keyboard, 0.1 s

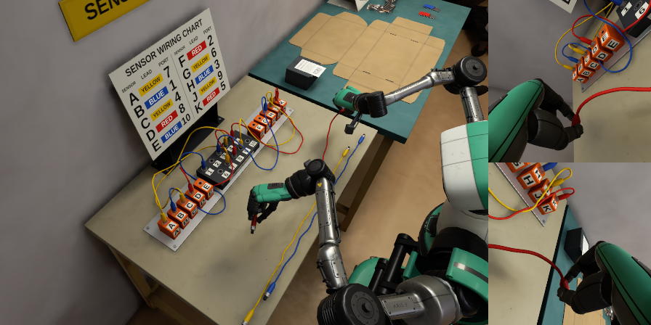R 371 832 918, 27 85 46, -73 -13 67, 2, tips 18 35 124, 16 59 125, 7 45 62, -10 43 56, -22 42 51. L 44 824 471, -32 85 -41, 93 20 -30, 2, tips 19 -35 125, 16 -58 127, 7 -45 63, -10 -43 56, -22 -42 51. Base. Camera 1805, 1 78 63, 100 -2 0

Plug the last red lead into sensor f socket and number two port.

R> a13 r10 s1 k2 e1 j3 x2 L> a7 r10 w14 i3 q2 x2
